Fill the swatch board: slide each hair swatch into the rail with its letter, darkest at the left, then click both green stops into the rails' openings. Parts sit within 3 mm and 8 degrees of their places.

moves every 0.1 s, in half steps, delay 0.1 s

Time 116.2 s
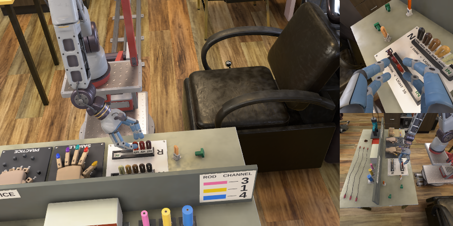C543 R456751477561576480452517414024t518481646i518520645m482520646r482481645e411617522

R549448458491504499500t500499501i500501501m500501501r500499501
R569474442491506499500t500496502i500504502m500504502r500495502
R580488432491506499500i500502501
R585498428489506499500
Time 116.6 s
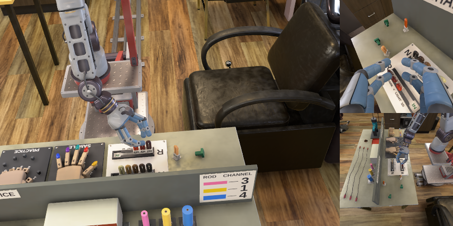C543 R466741468561575474449513415023t518480647i518519646m482520646r482481646e414612531

R585500428487508500500t500499500
R586502430487508500500r500499500
R586502430489508499500
R583504429489506499500
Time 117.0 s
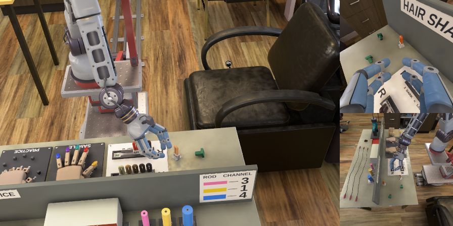C543 R484741453559573466445506417025t518479647i518521647m482521647r482480646e424617525

R581508430489506499500
R573510437490506501500
R563512449
R544510462
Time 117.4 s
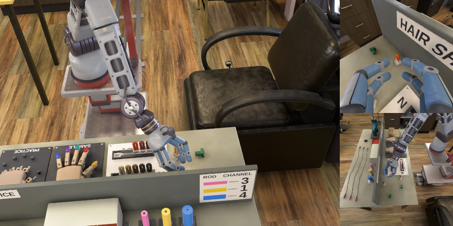C543 R500743440558571459442501419025t518479647i518521647m482521647r482479646e434624519

R527510474497502499500
R513504487
hold
hold
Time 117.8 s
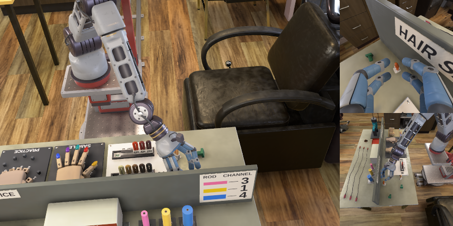C543 R505744435557570458441500419025t518479647i518521647m482521647r482479646e438629516

hold
R501512497
R505526496
R506540494
R508544493
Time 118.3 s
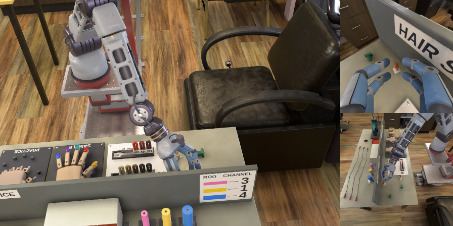C543 R505747435557570458441500419025t518479647i518521647m482521647r482479646e439630515

R506548494
R505544496
R503536497
R501528497
